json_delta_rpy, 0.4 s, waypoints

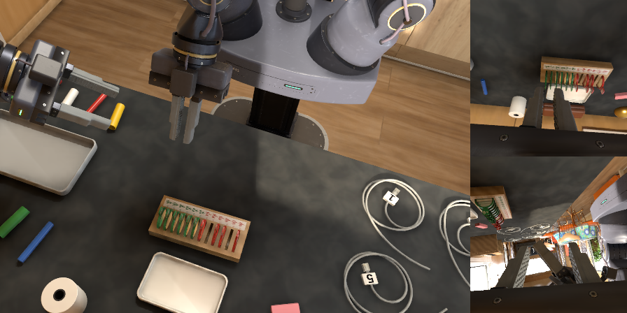R 493 -201 163, -27 83 -50, -96 -25 10, 50. L 484 -78 143, 50 2 -87, -4 100 0, 12. Camera 815 85 659, -52 -11 -84, -32 94 7

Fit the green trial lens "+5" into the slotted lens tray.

{"done": true}
